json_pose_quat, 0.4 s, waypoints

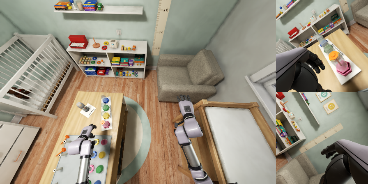R 409 -370 1163, 42 -38 -82, 89 2 45, 96, tips 15 -12 123, 26 105 124, 5 106 125, -16 106 122, -40 102 103. L 377 333 958, -1 -1 -100, -100 3 1, 50, tips 15 -14 124, 23 -79 125, 5 -79 126, -11 -40 66, -27 -38 60. Base. Camera 225 -13 1800, 48 -9 -87, -19 -98 0
{"right": {"position": [0.409, -0.370, 1.163], "rotation": [0.298, 0.700, 0.649, 0.026], "gripper": 0.096, "thumb": [0.015, -0.012, 0.123], "index": [0.026, 0.105, 0.124], "middle": [0.005, 0.106, 0.125], "ring": [-0.016, 0.106, 0.122], "little": [-0.040, 0.102, 0.103]}, "left": {"position": [0.377, 0.333, 0.958], "rotation": [0.007, 0.695, -0.719, 0.001], "gripper": 0.050, "thumb": [0.015, -0.014, 0.124], "index": [0.023, -0.079, 0.125], "middle": [0.005, -0.079, 0.126], "ring": [-0.011, -0.040, 0.066], "little": [-0.027, -0.038, 0.060]}, "base": [0.000, 0.000, 0.000]}

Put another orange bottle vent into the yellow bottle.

{"right": {"position": [0.408, -0.369, 1.163]}, "left": {"position": [0.376, 0.334, 0.958], "index": [0.024, -0.079, 0.125]}, "base": [-0.057, 0.041, 0.188]}
